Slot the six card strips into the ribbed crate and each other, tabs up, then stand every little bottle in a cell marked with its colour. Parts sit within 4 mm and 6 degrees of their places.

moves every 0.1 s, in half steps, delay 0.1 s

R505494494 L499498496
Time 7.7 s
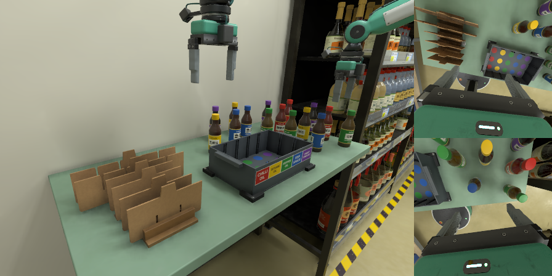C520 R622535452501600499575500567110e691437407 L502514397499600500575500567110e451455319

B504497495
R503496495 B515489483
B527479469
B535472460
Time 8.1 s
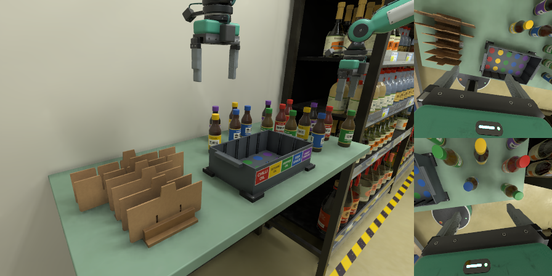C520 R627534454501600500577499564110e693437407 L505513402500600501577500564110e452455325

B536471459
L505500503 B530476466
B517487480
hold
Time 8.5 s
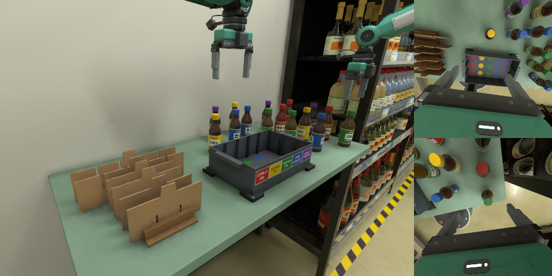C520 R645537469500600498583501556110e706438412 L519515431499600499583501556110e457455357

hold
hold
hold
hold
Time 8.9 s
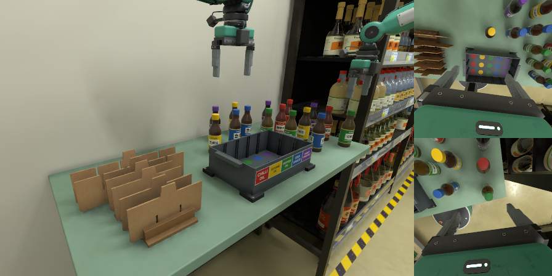C520 R644534465501600500583499556110e707437412 L518513427500600501583500556110e456455359

hold
hold
hold
hold
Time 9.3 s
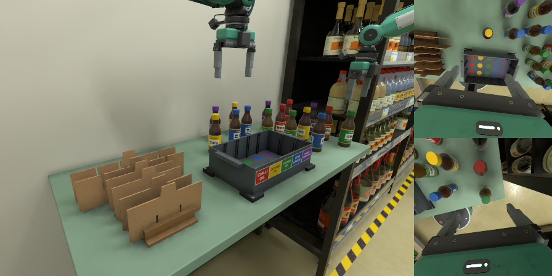C520 R645536468501600499583500555110e707438412 L519514430499600500583501556110e457455360

hold
R500498508500500500493 L494504495500496500495
R491500519 L488508489500490500500
R480500523e491610484 L483510484500488500500
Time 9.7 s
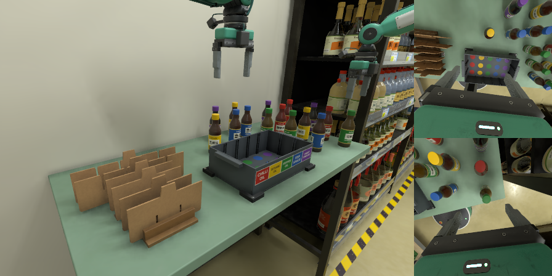C520 R645535468501600499583500555103e707441411 L517515428499600500582501557105e457455359

R480500523500500500490e480594496 L482508482500488500492
R469502541e459614504 L472516475500480500500
R453506566502500499489e431630521 L459524467500470500492
R440510583e408620542 L448532459500462500500
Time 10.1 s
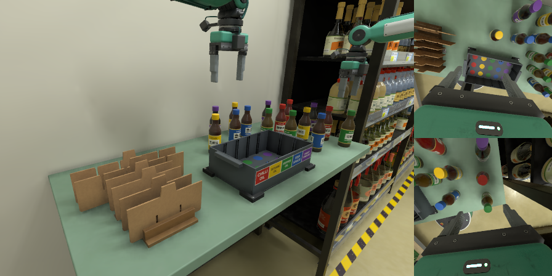C520 R639536476500600499583501556084e704461410 L513518424499600500574501567089e453457355

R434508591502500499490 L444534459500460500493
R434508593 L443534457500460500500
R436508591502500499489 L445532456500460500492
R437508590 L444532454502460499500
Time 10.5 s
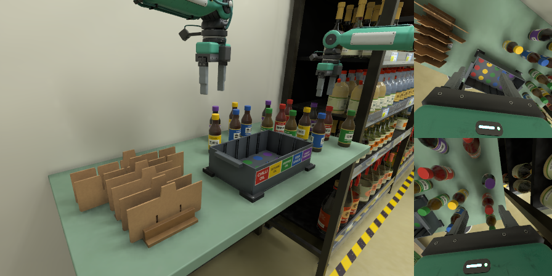C520 R625539495500600499583500556063e684481419 L501525416499600500552501585074e445461345

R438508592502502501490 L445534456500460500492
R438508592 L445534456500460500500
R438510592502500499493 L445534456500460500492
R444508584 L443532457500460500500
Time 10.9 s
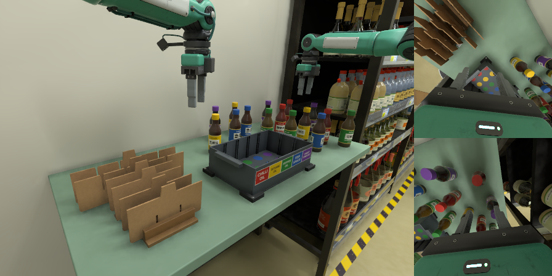C520 R612541515500600499583501555044e661485432 L490532408499600500525500597058e439465333

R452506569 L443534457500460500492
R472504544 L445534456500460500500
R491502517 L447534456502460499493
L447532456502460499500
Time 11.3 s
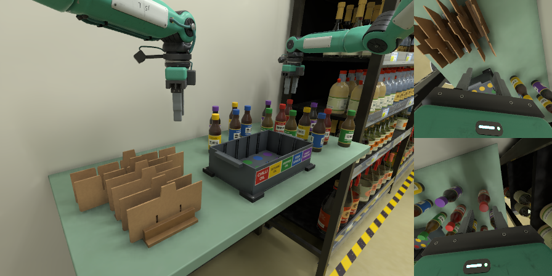C520 R603542528500600499583501556044e640480441 L478540399500600500497500600043e434468321

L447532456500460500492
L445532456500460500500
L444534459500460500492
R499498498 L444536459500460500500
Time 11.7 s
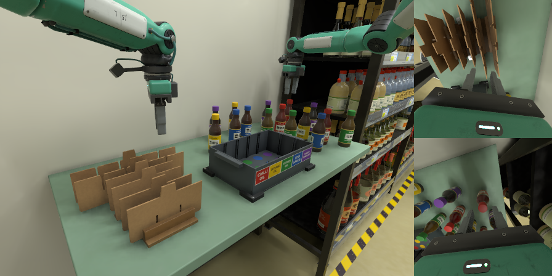C520 R604542528500600500583500555044e639480442 L467547390500600501468499595027e431470309

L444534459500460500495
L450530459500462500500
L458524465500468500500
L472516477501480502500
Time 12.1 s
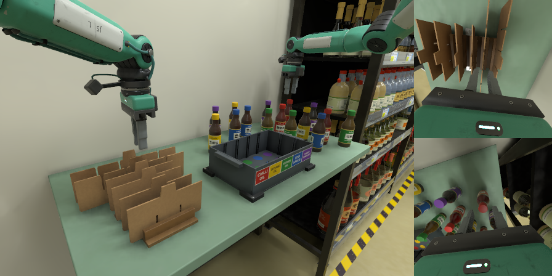C520 R603542528500600500583500555044e639480442 L456554382500600500443500582022e429471298

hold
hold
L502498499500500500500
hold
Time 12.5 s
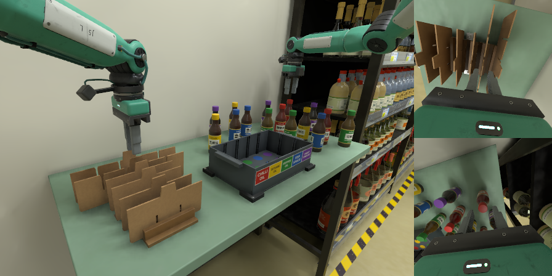C520 R604542528500600500583500555044e639480442 L454555380499600501438499579022e429471295

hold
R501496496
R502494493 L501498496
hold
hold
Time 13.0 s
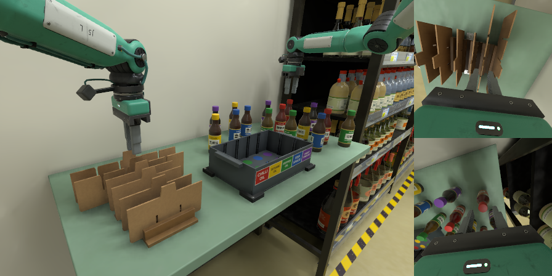C520 R604542527500600500583500555044e640480441 L454555380499600500438499578022e429471295

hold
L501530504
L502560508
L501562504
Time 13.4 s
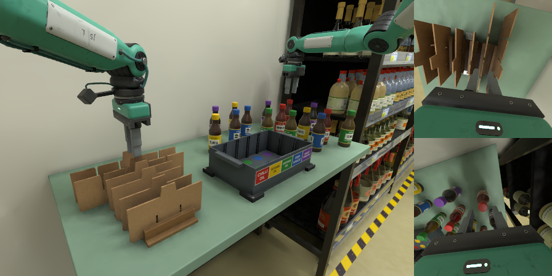C520 R604542527500600500583500555044e640480441 L454559381499600500438499579022e430472295

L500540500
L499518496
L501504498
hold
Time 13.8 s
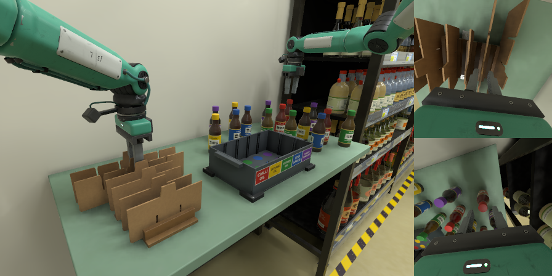C520 R604542527500600500583500555044e640480441 L454567381499600500438499579022e432477298

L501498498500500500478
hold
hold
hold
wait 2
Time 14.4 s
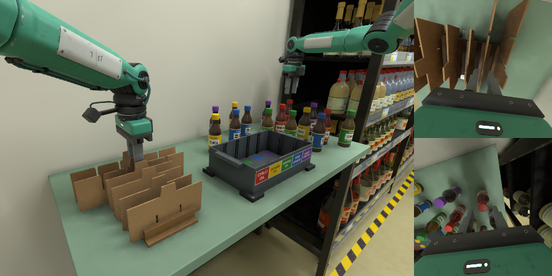C520 R604542527500600500583500555044e640480441 L454567381499600500438499579022e432477298

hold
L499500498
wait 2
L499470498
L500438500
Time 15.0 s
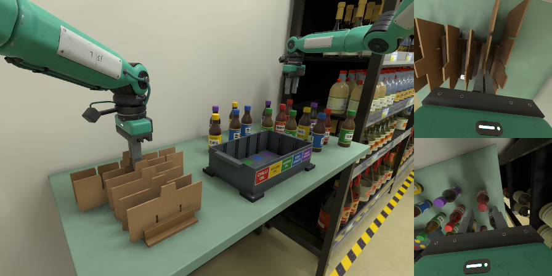C520 R604542527500600500583500555044e640480441 L454567381499600500438499579002e432477298

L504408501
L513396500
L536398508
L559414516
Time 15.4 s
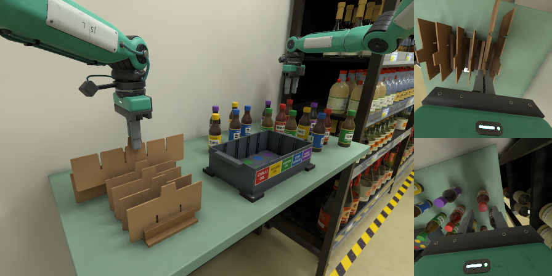C520 R604542527500600500583500555044e640480441 L455551382499600501438499579002e429470296

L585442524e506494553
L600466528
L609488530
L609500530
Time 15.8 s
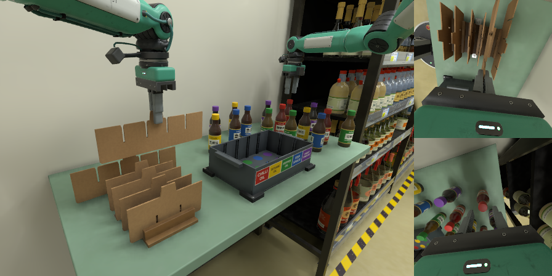C520 R604542527500600500583500555044e640480441 L471538386499600500438499579002e429468304

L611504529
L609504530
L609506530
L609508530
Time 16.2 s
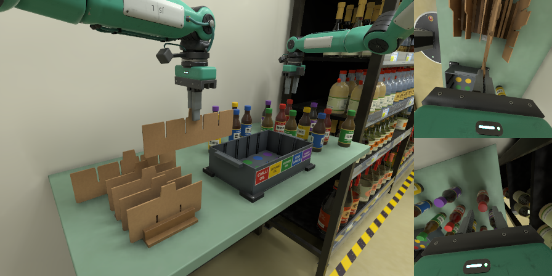C520 R604542527500600500583500555044e640480441 L493538393499600500438499579002e437475320

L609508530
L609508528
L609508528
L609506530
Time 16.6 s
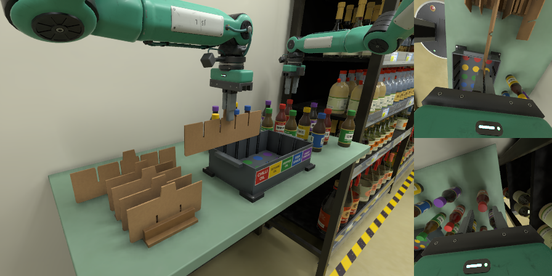C520 R604542527500600500583500555044e640480441 L516540400499600500438499579002e450481336

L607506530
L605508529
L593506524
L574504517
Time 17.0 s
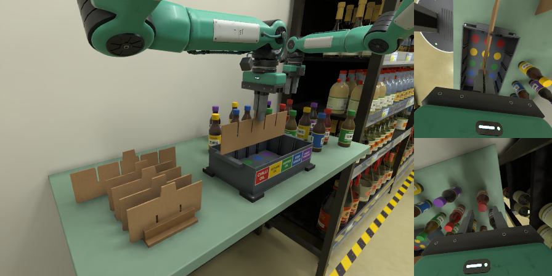C520 R604542527500600500583500555044e640480441 L538542408499600500438499579002e466485350

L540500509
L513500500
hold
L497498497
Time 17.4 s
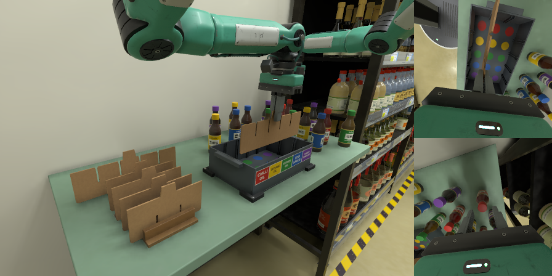C520 R604542527500600500583500555044e640480441 L549543411499600500438499578002e474487356

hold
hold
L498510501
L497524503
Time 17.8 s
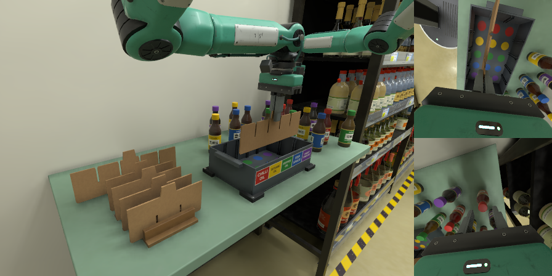C520 R604542527500600500583500555044e640480441 L548543411499600500438499579002e474487356

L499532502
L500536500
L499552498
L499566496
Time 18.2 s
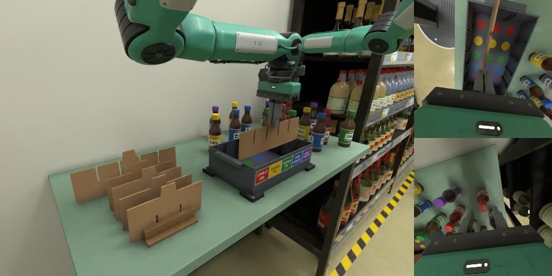C520 R604542527500600500583500555044e640480441 L548549412499600500438499579002e475489355

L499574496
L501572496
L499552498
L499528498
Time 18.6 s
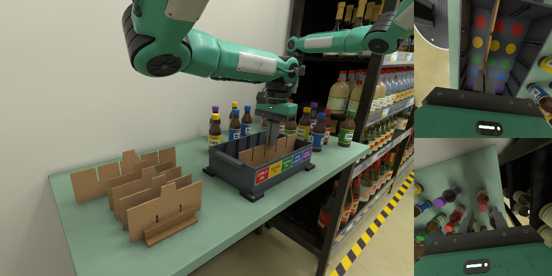C520 R604542527500600500583500555044e640480441 L548564411499600500438499579002e478494353

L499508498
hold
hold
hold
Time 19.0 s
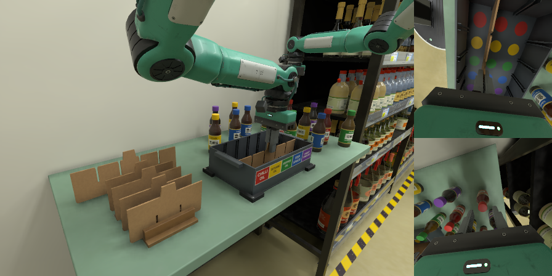C520 R604542527500600500583500555044e640480441 L548568411499600500438499579002e479495352

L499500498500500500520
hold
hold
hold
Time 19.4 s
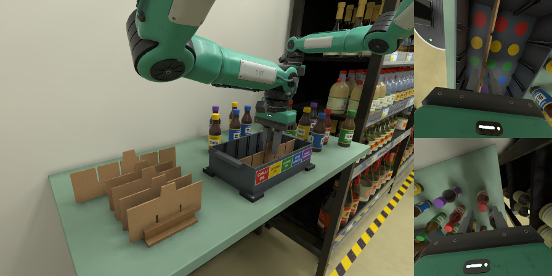C520 R604542527500600500583500555044e640480441 L548568412499600500438499579022e479495352

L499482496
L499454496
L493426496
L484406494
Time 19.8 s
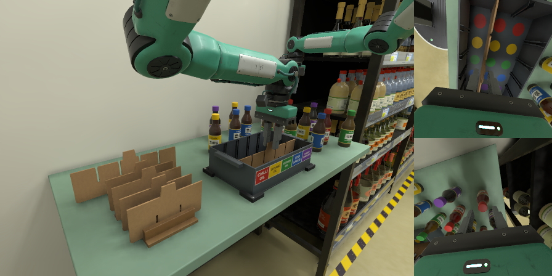C520 R604542527500600500583500555044e640480441 L548562411499600501438499579022e478494353

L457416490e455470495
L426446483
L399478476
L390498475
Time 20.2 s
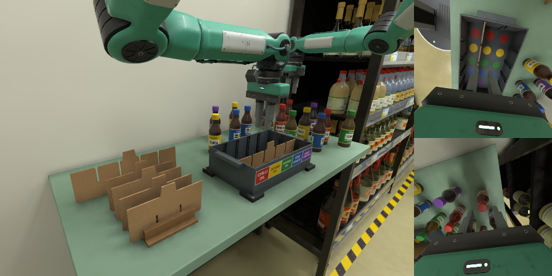C520 R604542527500600500583500555044e640480441 L537548409499600501438499579022e468488351

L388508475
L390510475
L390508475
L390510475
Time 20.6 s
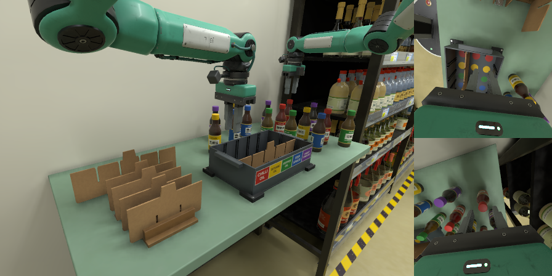C520 R604542527500600500583500555044e640480441 L514550404499600501438499579022e453484339

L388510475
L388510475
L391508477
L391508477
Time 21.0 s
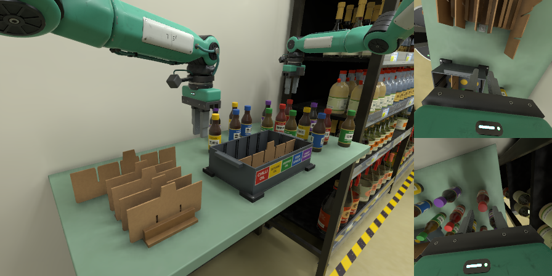C520 R604542527500600500583500555044e640480441 L491552399499600500438499579022e442479325

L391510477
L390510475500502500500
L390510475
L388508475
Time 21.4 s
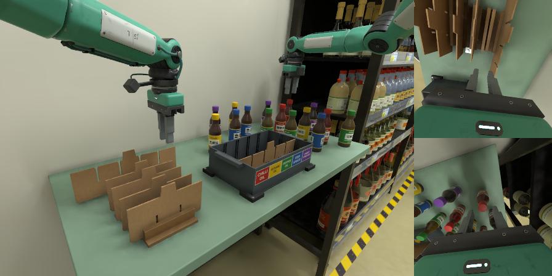C520 R604542527500600500583500555044e640480441 L468554394499600500439499579022e434475313

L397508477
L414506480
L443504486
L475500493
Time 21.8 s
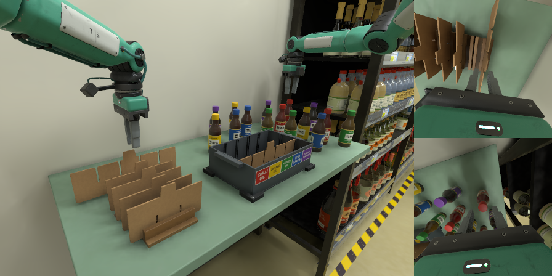C520 R604542527500600500583500555044e640480441 L449556390500600500439500579022e431471304

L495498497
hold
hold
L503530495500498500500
